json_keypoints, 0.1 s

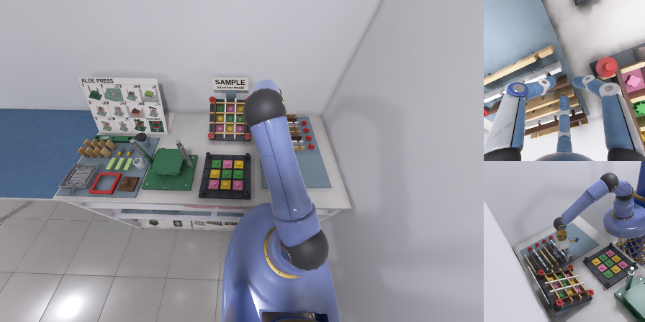R 611 52 86, 9 3 -100, 78 62 9, 33, tips 0 -24 147, 21 12 146, -21 12 147. Base. Head 1 57. Camera 10 152 735, 54 1 -84, 2 -100 0
{"arm": {"points": [599.6, 48.5, 205.1, 590.0, 35.7, 83.3, 631.1, 68.0, 88.0], "thumb": [0.0, -24.1, 146.9], "index": [21.0, 12.1, 146.2], "middle": [-21.2, 12.2, 146.9]}, "base": [0.0, 0.0, 0.000], "head": [0.024, 0.994]}

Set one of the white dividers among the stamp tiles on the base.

{"arm": {"points": [615.8, 34.8, 204.6, 606.4, 24.5, 82.5, 652.1, 50.0, 88.2], "index": [20.4, 11.9, 146.1], "middle": [-21.5, 12.5, 146.9]}, "base": [0.1, -0.2, 0.000]}
